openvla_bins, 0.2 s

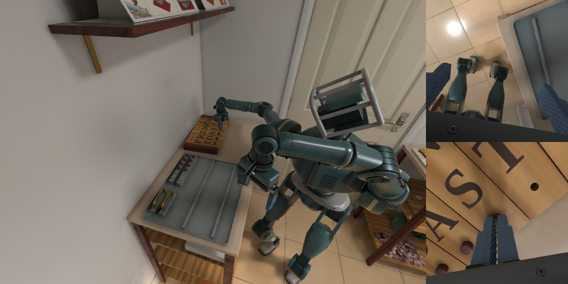R 57 -110 1457, 0 79 61, 72 -42 55, 4. L 129 159 606, 1 79 61, -61 -48 63, 110. Base. Camera 854, -1 -80 -60

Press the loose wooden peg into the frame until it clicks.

128 128 128 128 128 128 16 128 128 128 128 128 128 255 128 128 128
